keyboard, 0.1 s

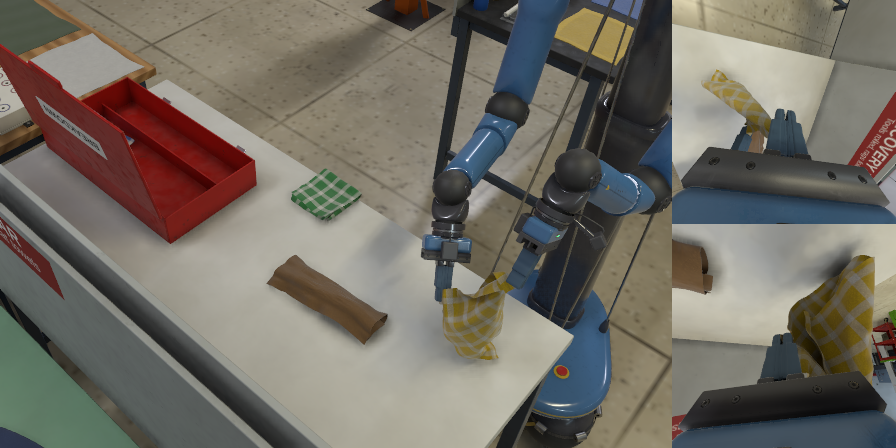R 249 1155 908, -7 73 -68, 100 5 -4, 2. L 354 989 818, -36 85 -38, -57 -52 -63, 3. Base. Camera 1305, 2 72 69, 100 -3 0

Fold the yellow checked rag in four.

R> a4 r11 w2 i1 e1 j1 L> d3 s5 z3
